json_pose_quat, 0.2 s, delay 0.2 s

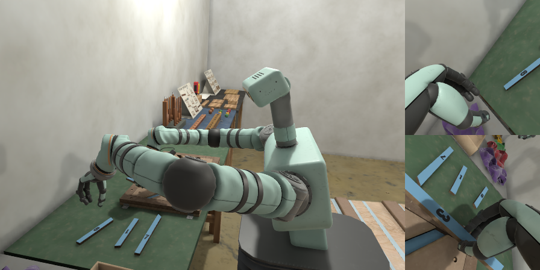R 611 -84 76, 11 -3 -99, 26 97 0, 13, tips 13 27 104, 18 52 105, 4 52 105. L 612 250 196, 0 0 -100, -98 18 0, 26, tips 13 -20 104, 18 -58 105, 3 -59 105. Base. Camera 184 867 638, 19 -93 -32, -98 -21 4
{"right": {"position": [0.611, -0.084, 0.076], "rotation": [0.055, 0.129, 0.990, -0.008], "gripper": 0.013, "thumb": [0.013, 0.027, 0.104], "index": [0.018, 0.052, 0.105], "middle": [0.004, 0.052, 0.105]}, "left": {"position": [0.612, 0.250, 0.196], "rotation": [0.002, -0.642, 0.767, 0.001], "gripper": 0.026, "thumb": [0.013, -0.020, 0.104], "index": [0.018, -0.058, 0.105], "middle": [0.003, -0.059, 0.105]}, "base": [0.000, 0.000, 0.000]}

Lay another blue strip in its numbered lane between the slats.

{"right": {"position": [0.604, -0.143, 0.074], "rotation": [0.073, -0.102, 0.992, 0.006], "gripper": 0.000, "thumb": [0.014, 0.040, 0.100], "index": [0.017, 0.044, 0.103], "middle": [0.004, 0.048, 0.104]}, "left": {"thumb": [0.012, -0.019, 0.104], "middle": [0.003, -0.058, 0.105]}}
